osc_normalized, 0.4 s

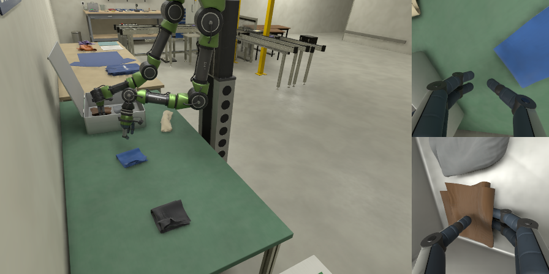R 545 -431 34, -5 -41 -91, 10 91 -41, 31, tips 0 -25 145, 12 24 146, -12 24 147. L 471 76 97, -7 -33 -94, 57 76 -31, 23, tips 0 20 146, 12 -19 147, -12 -19 147. Base. Camera 689 1330 817, -42 -75 -51, -88 47 4

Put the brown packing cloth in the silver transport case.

[0.002, 0.045, 0.007, 0.172, -0.027, 0.000, 0.39, 0.000, 0.006, -0.001, 0.000, -0.009, -0.005, 0.000, -0.009, -0.001, 0.000, 0.000, 0.000, 0.000, 0.000, 0.000, 0.65, 0.000, 0.000, 0.000, 0.000, 0.000, 0.000, 0.000, 0.000, 0.000, 0.000, 0.000, 0.000]
